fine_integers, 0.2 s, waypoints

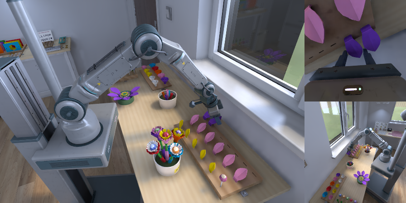R 700 127 34, 40 9 -91, 7 99 13, 50. Base. Camera 410 -601 704, -4 81 -59, 100 -1 -9
69982,12671,3380,1308,27271,1565,4990,0,0,0

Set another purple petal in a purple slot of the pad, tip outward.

70121,12732,3065,1312,27264,1566,4990,4,2,-1
